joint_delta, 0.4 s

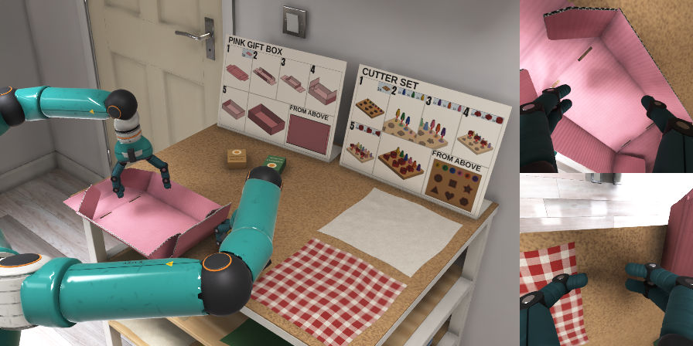R joints 105 86 -71 94 113 -79 -59, 541 -293 51, 0 29 -96, 0 96 29, 47, tips 0 -32 129, 12 31 131, -12 32 131. L joints 119 48 -69 90 -90 92 23, 566 52 82, 11 -4 -99, 70 -70 11, 101, tips 0 60 146, 12 -58 147, -12 -58 147. Torso joints 343. Base. Camera -197 -973 897, 65 55 -53, 64 -76 0

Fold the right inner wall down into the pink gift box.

R502501501500500499500499t500500501i500500500m500500500 L517495481484485481659512t500506500i500494500m500494500 T499 B500500500
